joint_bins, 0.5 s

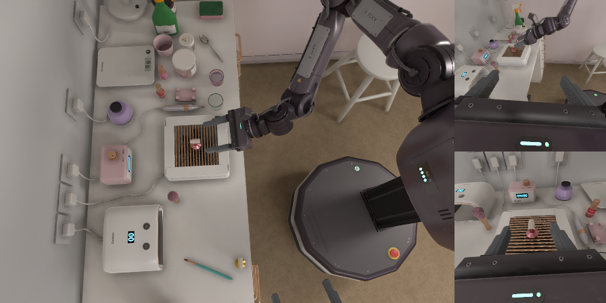R joints 21 75 -70 118 41 -43 -116, 523 -339 118, 91 -18 -38, -19 -98 0, 70. L joints 98 75 -109 115 -23 44 -130, 444 108 281, 1 -93 -37, -97 8 -21, 110. Torso joints 617. Camera 569 -12 1060, -8 -27 -96, -95 30 0

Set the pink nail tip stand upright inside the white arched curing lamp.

135 102 132 92 111 133 137 116 128 128 128 128 128 128 128 255 128
